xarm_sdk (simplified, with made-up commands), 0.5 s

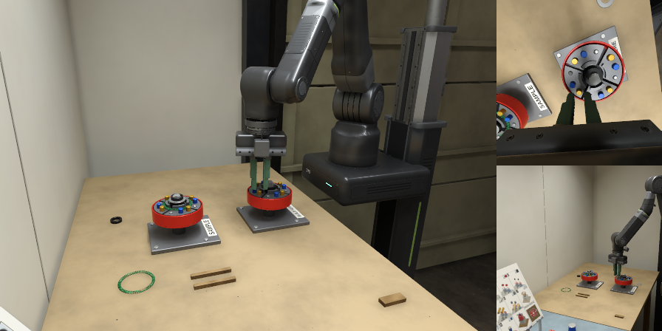R 428 171 104, 0 0 -100, -96 28 0, 15. Base. Camera 691 882 395, -30 -90 -31, -95 31 1
arm.set_servo_cartesian([427.6, 171.2, 103.8, -179.9, 0.2, -106.2])
arm.set_gripper_position(118)
base.move(0.0, 0.0, 0.0)

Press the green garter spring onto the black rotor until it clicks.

arm.set_servo_cartesian([506.4, 211.9, 124.1, -179.9, 0.2, -110.1])
base.move(0.1, -0.1, 0.0)
